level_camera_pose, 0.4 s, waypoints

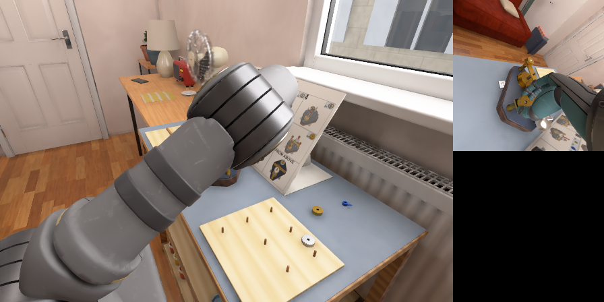R 9 336 560, 1 100 0, -90 1 44, 18, tips 13 23 104, 20 53 105, 5 55 105. Base. Camera 428, 0 50 87, 100 -1 0
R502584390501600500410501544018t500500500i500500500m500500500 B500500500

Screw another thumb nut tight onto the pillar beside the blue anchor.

R502584390500600499491501600003t500510497i499494498m500494498
